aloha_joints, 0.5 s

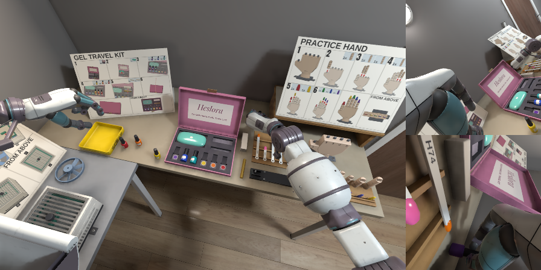R joints 29 27 -35 92 28 -24 -69, 774 -109 55, 88 -15 -44, 17 99 -1, 0, tips 21 43 153, 25 72 155, 9 55 81. L joints 107 111 -118 125 128 -20 -60, 441 456 264, 35 -24 -91, -75 51 -42, 19, tips 21 -30 153, 23 -85 155, 8 -54 93. Torso joints 553. Base. Head 13 54. Camera 120 16 743, 57 13 -81, 22 -98 0
[1.871, 1.944, -2.068, 2.173, 2.239, -0.355, -1.055, 0.16, 0.021, -0.030, 0.153, 0.023, -0.085, 0.155, 0.008, -0.054, 0.093, 0.504, 0.467, -0.610, 1.614, 0.482, -0.415, -1.204, 0.00, 0.021, 0.043, 0.153, 0.025, 0.072, 0.155, 0.009, 0.055, 0.081, 0.553, 0.000, 0.000, 0.000, 0.224, 0.949]

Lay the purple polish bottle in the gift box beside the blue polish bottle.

[1.873, 1.944, -2.066, 2.173, 2.240, -0.356, -1.055, 0.16, 0.021, -0.031, 0.153, 0.023, -0.084, 0.155, 0.009, -0.055, 0.092, 0.491, 0.548, -0.576, 1.923, 0.564, -0.853, -1.083, 0.00, 0.022, 0.053, 0.150, 0.026, 0.063, 0.152, 0.009, 0.056, 0.078, 0.553, 0.000, 0.000, 0.000, 0.224, 0.949]
